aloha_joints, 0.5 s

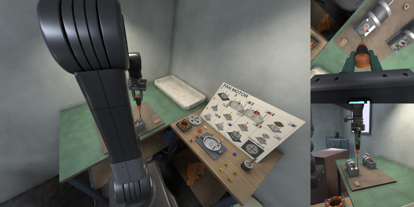R joints 8 16 92 0 72 -161, 447 -119 1101, 0 0 -100, 45 89 0, 31. Torso joints 479. Camera -91 -29 1528, 71 -26 -66, -35 -94 0
[0.137, 0.286, 1.605, 0.002, 1.248, -2.814, 0.28, 0.479]

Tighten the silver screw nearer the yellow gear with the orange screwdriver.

[0.142, 0.289, 1.611, 0.003, 1.240, -1.737, 0.00, 0.479]
